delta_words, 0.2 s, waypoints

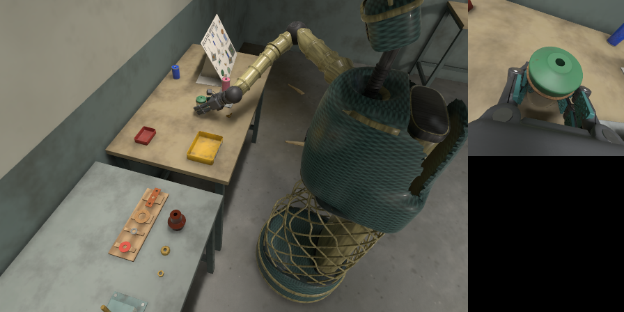R -130 977 1233, -76 59 28, 35 0 94, 55. Base. Camera 1014, 4 74 67, 100 -5 0

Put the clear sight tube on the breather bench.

R right 2 down 2 tipaway 0 close 6 B500500500
